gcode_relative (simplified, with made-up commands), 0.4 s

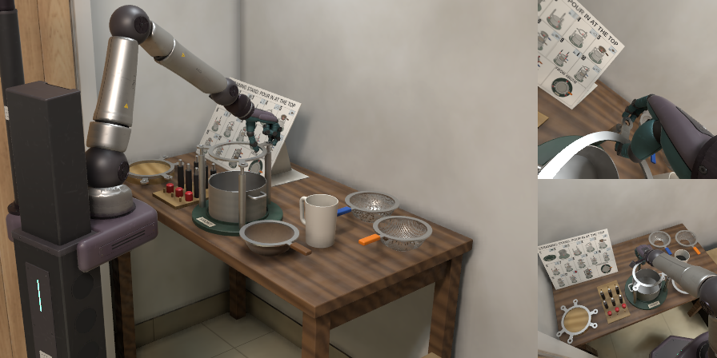R 626 -60 207, 16 -7 -98, 95 -26 18, 44, tips 14 16 124, 24 76 126, 6 76 125, -10 43 56, -22 42 51. Base. Camera -1103 -1334 937, 75 55 -36, 59 -81 1

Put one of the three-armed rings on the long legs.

G91 G1 X0.3 Y-0.2 Z-4.9 A0.2 B0.1 C-1.4 S29.0
